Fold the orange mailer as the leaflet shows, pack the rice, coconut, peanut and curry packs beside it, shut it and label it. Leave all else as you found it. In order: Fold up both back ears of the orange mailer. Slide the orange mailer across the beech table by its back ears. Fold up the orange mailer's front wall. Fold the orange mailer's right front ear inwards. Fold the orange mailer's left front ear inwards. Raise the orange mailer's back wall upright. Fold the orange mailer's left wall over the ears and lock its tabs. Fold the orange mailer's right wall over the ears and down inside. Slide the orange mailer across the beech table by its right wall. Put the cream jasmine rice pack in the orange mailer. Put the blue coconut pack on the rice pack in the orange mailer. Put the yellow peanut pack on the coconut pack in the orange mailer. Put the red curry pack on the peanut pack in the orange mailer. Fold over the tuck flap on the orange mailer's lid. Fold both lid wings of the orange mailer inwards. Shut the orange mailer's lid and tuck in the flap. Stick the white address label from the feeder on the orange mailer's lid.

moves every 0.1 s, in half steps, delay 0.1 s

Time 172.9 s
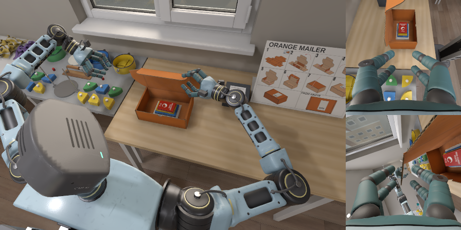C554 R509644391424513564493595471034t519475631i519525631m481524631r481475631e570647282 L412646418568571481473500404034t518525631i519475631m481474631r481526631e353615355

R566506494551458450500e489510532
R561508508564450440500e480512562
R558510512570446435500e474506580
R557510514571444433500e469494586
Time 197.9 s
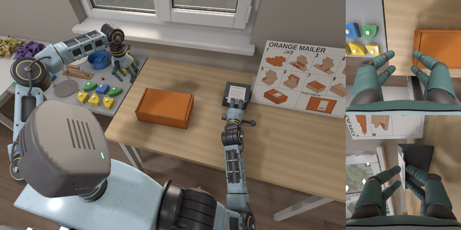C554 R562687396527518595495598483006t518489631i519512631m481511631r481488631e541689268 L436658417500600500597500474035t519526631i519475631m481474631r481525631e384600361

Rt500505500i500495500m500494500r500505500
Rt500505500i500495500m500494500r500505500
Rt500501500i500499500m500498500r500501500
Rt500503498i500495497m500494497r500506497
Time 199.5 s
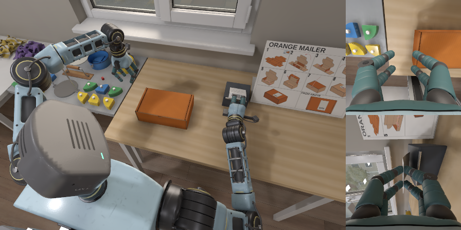C554 R562675393527518595495598483000t518494630i519506630m481506631r481494630e546686267 L436658417500600500597500474035t519526631i519475631m481474631r481525631e384600361

R409470488498500499500e463526517
R387484489497500500500e446536520
R378490490497498500500e439536522
R375494491e435534524
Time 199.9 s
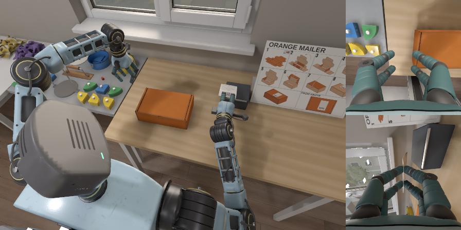C554 R544670392527519594495598482000t518494630i519506630m481506631r481494630e539691270 L436658417500600500597500474035t519526631i519475631m481474631r481525631e384600361

R374494490497498500500e432532525
R374494490e428528527
R371494490497498500500e427524529
R371494490e424522529
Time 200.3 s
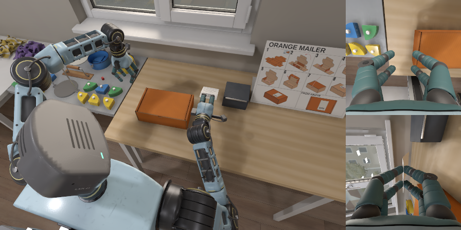C554 R522670390527521594495598480000t518494630i519506630m481506631r481494630e527696274 L436658417500600500597500474035t519526631i519475631m481474631r481525631e384600361

R374494490496498502500e424518529
R374494490e423514528
R378494490e427508526 L515502493
R388494490499498502500e432504522 L542510486
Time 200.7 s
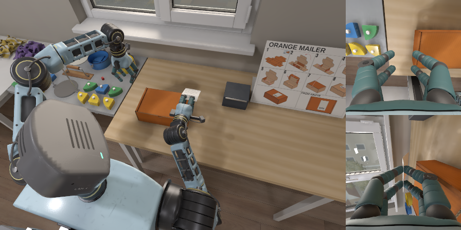C554 R504669389526522594494597478000t518494630i519506630m481506631r481494630e517698278 L436658417500600500597500474035t519526631i519475631m481474631r481525631e384600361

R398496490499498502500 L573518479
R405496491497498500500 L594524472
R420498494496498502500 L600526471
R442502495493498502500 L594528472
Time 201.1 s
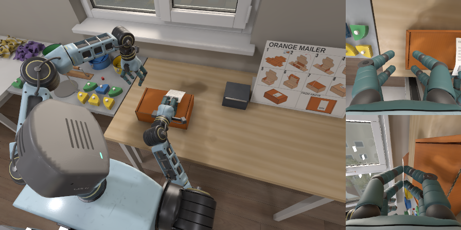C554 R484668388526524594494597477000t518494630i519506630m481505631r481494630e503698282 L450662414500600500597500474035t519526631i519475631m481474631r481525631e393601362

R465508497493498502500 L588528475
R484512495490498503500 L579530476
R494516498488498503500 L575530478
R500518497488498503500 L573528479
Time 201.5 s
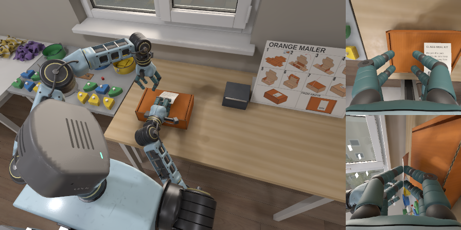C554 R480671388524529592493596472000t518494630i519506630m481505631r481494630e500698284 L465667410500600500597500474035t519526631i519475631m481474631r481525631e405605363

R501516498488500503500 L573530479
R501516498488500503500 L573530479
R498514499488500503500 L570530479
R498514499489500502500 L565528478
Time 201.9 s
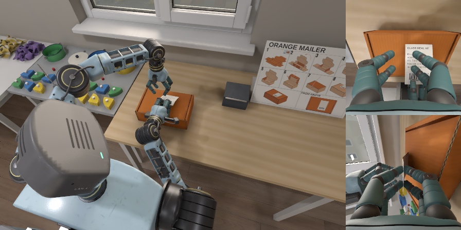C554 R480674388524537590491593465000t518494630i519506630m481505631r481494630e499698284 L477672407500600500597500474035t519526631i519475631m481474631r481525631e415611361

R498512499492500501500 L553522482
L535514489
R500504497496500502500 L518506493
hold
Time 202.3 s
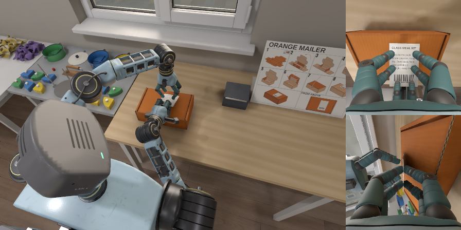C554 R480676388523540588490592461000t518494630i519506630m481505631r481494630e498698285 L484676404500600500597500474035t519526631i519475631m481474631r481525631e423615359

hold
L500500497
hold
hold
R500504500493500502500t500513494i500480489m500480488r500519490 L500508497
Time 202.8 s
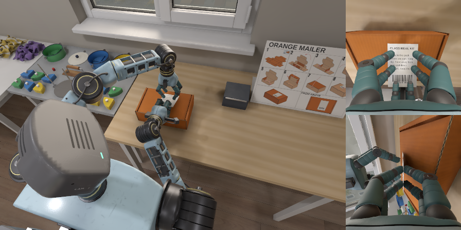C554 R480676387523541588490591460000t518494630i519506630m481505631r481494630e498698285 L485676404500600500597500474035t519526631i519475631m481474631r481525631e423615359

R500508500485500504500t500521487i500469478m500469477r500530479 L500516497
R498512499479500505500t500523485i500466474m500466473r500534475e491492523 L497522498
R498514499479500505500e502492531 L497524498
R498512499482500504500e506494526 L497526498
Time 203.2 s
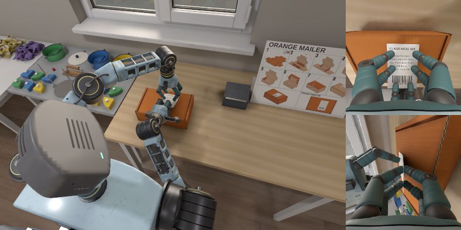C554 R480678388522550584487587452000t518495630i519505630m481505630r481495630e497697288 L485679404500600500597500474035t519526631i519475631m481474631r481525631e423616360

L500526497
L500526497
L500524497
L500522497m500500501
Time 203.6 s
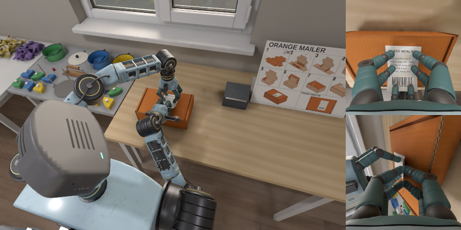C554 R480679388522554581486584447000t518495630i519505630m481505630r481495630e497696290 L484682404500600500597500474035t519526631i519475631m481474630r481525631e423618360

Rt500517490i500473482m500473482r500526483
Rt500506497i500490495m500490495r500510495
R500494497t500499500i500501500m500501500r500499500
Rt500497500i500503500m500503500r500497500
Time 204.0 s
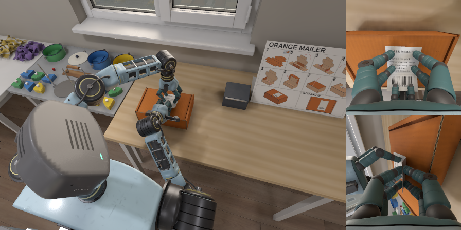C554 R480680388522555581486584447000t518494630i519506630m481505630r481494630e497696290 L484683404500600500597500474035t519526631i519475631m481474630r481525631e423618360

Rt500496500i500505500m500504500r500495500
Rt500491500i500508500m500508499r500491500 Lm500501501r500501501
Rt500491501i500509500m500507499r500492501 Lt500500501m500501501
Rt500494501i500506501m500505498 Li500500501
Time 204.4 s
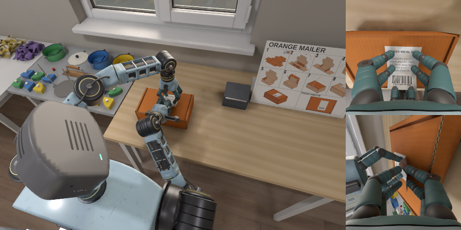C554 R480679388522554581486584448012t518486630i519514631m481517632r481487630e497696290 L485683404500600501597500474035t519526631i519474631m481474631r481525631e423618360

Rm500502498
Rr500498500 Lm500501501
Rm500498498
Ri500499500m500497499
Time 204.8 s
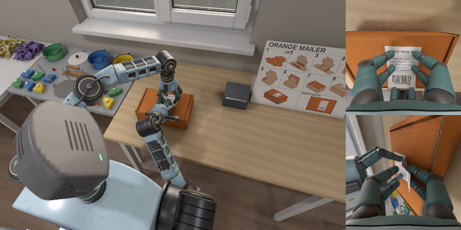C554 R480679388522554581486584448018t518484631i519518631m481521631r481484631e497696290 L485683404500600501597500474035t519525631i519474631m481474632r481526631e423618360

Rm500496499 Lm500501500r500500499
R499498494m500495499 Lr500499500
R497498490m500495499
R497500488m500495499
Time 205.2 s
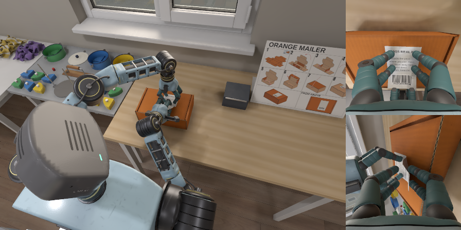C554 R480679387522554581486584448017t518484631i519517631m481519631r481483631e497696290 L485683404500600501597500474035t518525631i519474631m481474632r481526631e423618360

R497498488
R498498489m500494498
hold
Rm500494498 Lm500501499
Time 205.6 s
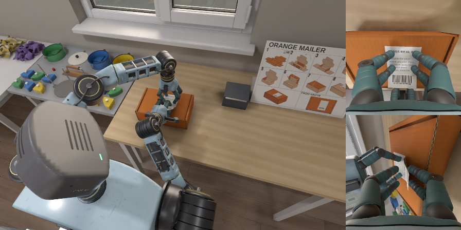C554 R479679386522554581486584448017t518484631i519517631m481518632r481483631e498696289 L485683404500600501597500474035t518525631i519474631m481474632r481525631e422618360

hold
Rm500494498
R498498496
R497498490 Lm500499500
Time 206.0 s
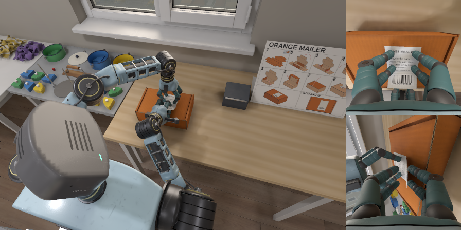C554 R479679386522554581486584448017t518484631i519517631m481516631r481483631e498696289 L485683404501600501597500474035t518525631i519474631m481475631r481525631e422618360

R494496478m500496498 Lr500501499
R495490466499498502500
R499482454496498502500m500495497 Lt501501501
R507472446t500488500i500511500m500510499r500489500 Lt501502501
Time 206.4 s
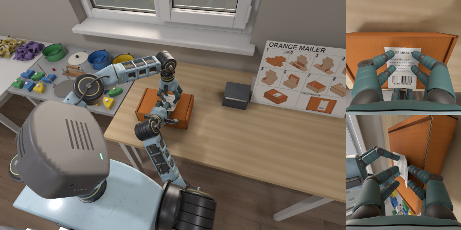C554 R479678381521554581486584447017t518484631i519517631m481513630r481483631e498697287 L485683404501600501597500474034t518525631i519474631m481475631r481526631e422618360

R520466448494500501500t500477500i500523500m500526501r500477500
R543464457t500470500i500530500m500534501r500470500 Lr500500501
R576466471500500500500e523504489 Li500500501
R602470483504500498500i500514499e543506485 L498506499
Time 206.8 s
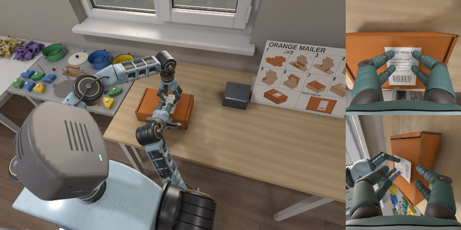C554 R483673374521556580486583446064t518459632i519539632m481538632r481461632e499697286 L485683404501600501597499474034t519525631i519475631m481475631r481526631e422618360

R614472489507502498500e579502491 L498490496
R617474499510502497500e616492498 L495482486t500502501e495478496
R616474510510502497500m500501500e640480501 L491484471t500502500
R616476518510500497500e642468495 L489498465t500500499
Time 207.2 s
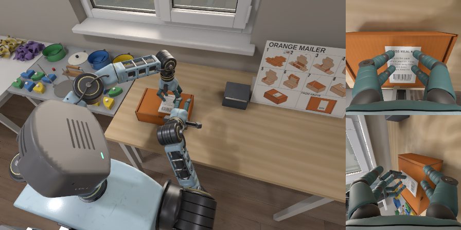C554 R502668374521553582486585449080t518452631i519548631m481548631r481452631e510698284 L485682404500600500597500474036t519527632i519475632m481475631r481526631e422617360

R615476522510500497500e622464485 L490518473t500499499i500500499
R616478525510500497500t500488500i500512500m500512500r500488500e605464475 L495526486
R617482523511502495500t500485500i500518500m500518500r500482500e600458464 L498520496
R617484519511502495500t500487500e587460459 L498504496
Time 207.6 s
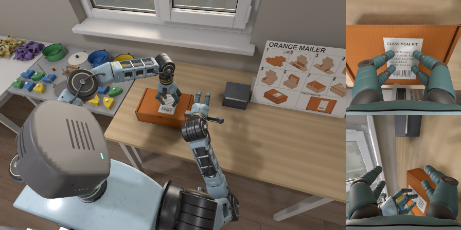C554 R525664378522547585488588454098t518442632i519557632m481557631r481444631e536691281 L483683400501600501597500474035t519526631i519474631m481475631r481526631e419613361

R617484519510500497500t500492500e583456454 L496488495
R597486513508500499500t500496500e567458459 L495480486
R558488505e544470473 L491482471t499500500
L488498466
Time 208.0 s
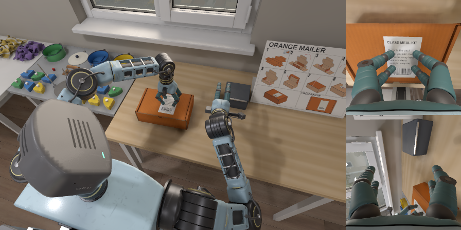C554 R542662381522543587489590458112t518434631i519566631m481566631r481434631e548684274 L483681398500600500597500474035t519526631i519474631m481475631r481526631e417610360

L489520475
L494528488
hold
L498504499
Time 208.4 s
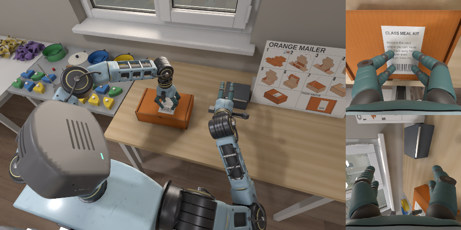C554 R543662380523542588489591459112t518434631i519566631m481566631r481434631e549683274 L482683395500600501597500474035t518525631i519474631m481475631r481526631e416610361

L498486496t501500501
L495480486
L490482473
L488498466
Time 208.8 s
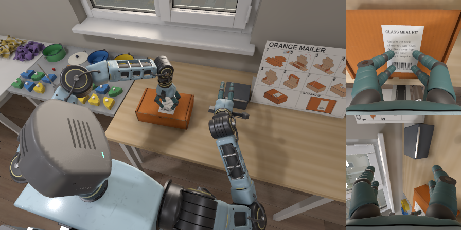C554 R543662381523543588489590459112t518434631i519566631m481566631r481434631e549683274 L482681393500600500597500474035t519526631i519474631m481475631r481526631e414608361

L490520476
L495528489
hold
L497504500
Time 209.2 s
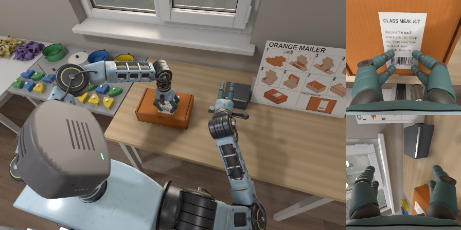C554 R543662380523542588489591459112t518434631i519566631m481566631r481434631e549683274 L481683390501600501597499474034t519524631i519474631m481475631r481526631e413607361

L497486500t499501500
R499500502 L497478500t499490500i500511500m500511500r500488499
Lr500488500
L497488498t500495499i500506499m500507499r500492498
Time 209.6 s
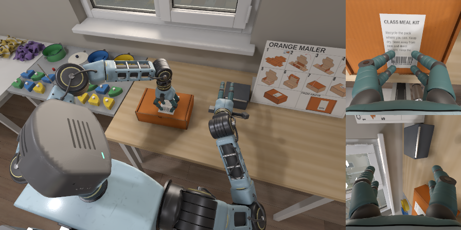C554 R543662381523543587489590459112t518434631i519566631m481566631r481434631e549683274 L481681391500600500597500474026t518520631i519478631m481478631r481521631e413607361

Lt500485494i500522491m500522491r500477490
L497498500t500497499i500504499m500504499r500495499
Lt500489496i500516493m500516493r500484493
Lt500506503i500493504m500493504r500507504
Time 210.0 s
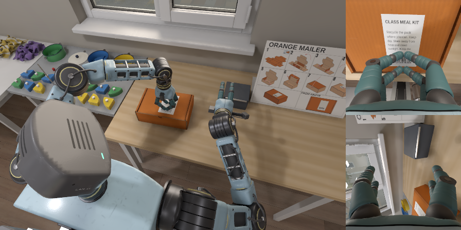C554 R543662381523543588489590459112t518434631i519566631m481566631r481434631e549683274 L481680391500600500597500474001t518510628i519492627m481492628r481507628e413606361

Lt500496499i500506498m500507498r500494498
Lt500506503i500492505m500493504r500508504
Li500494503
L497500500
